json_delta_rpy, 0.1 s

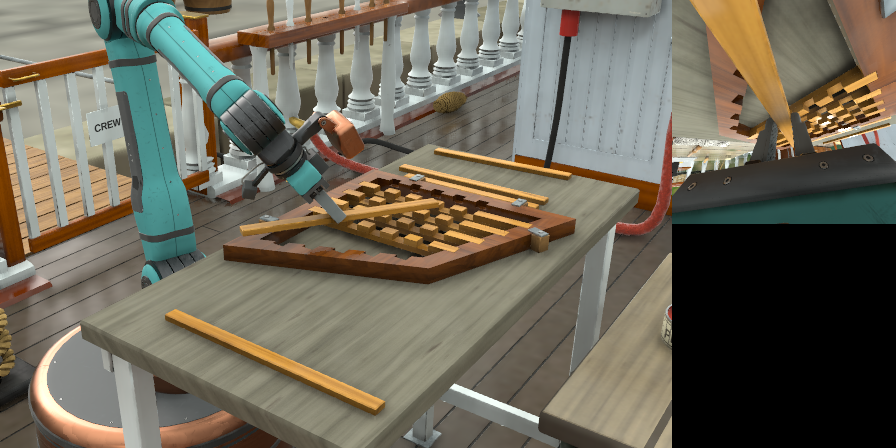R 455 -182 77, 52 33 -79, -54 84 -1, 21. Camera 742 -1417 625, -20 89 -41, 98 22 -1

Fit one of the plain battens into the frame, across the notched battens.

{"arm": {"position": {"x": 4.2, "y": 11.7, "z": -0.4}, "rotation": {"roll": 0.1, "pitch": 0.2, "yaw": 4.0}, "grip": 0.09}}
